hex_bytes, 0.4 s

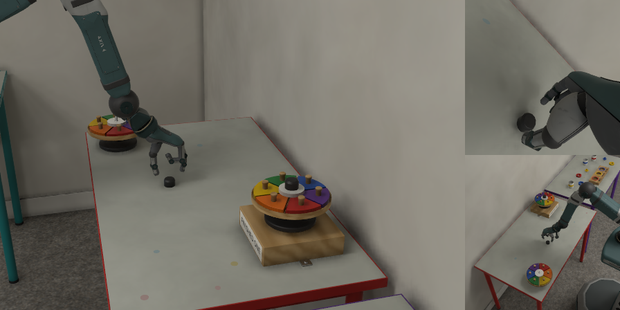R -169 712 1483, -1 100 0, 94 0 33, 37, tips 15 11 124, 15 82 125, 6 44 74. Base. Camera 761, 0 41 91, 100 0 0

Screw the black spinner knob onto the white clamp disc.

7FF7F9870800800800AF67FE8498008007BD800800800800800800800
